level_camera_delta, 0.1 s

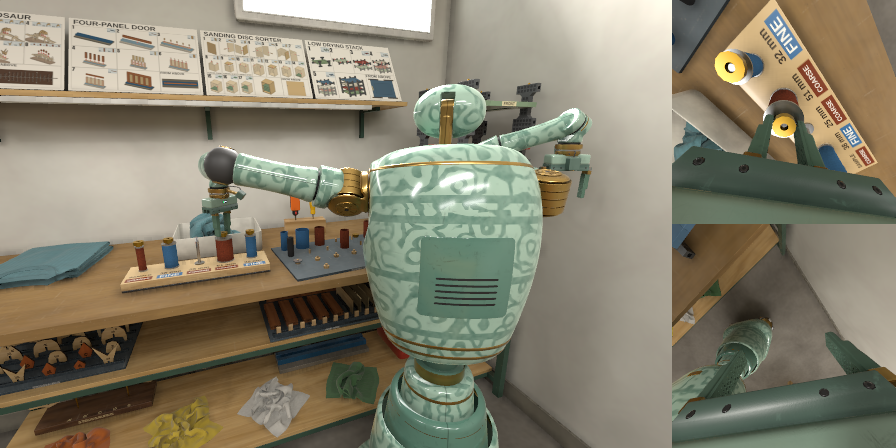R 703 178 1006, 0 100 0, 100 0 -7, 110. L -392 308 1067, -1 100 0, -52 -1 -85, 30. Base. Camera 445, 0 26 97, 100 1 0

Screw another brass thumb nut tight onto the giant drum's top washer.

R500500500 L501499501500502500490 B500500500
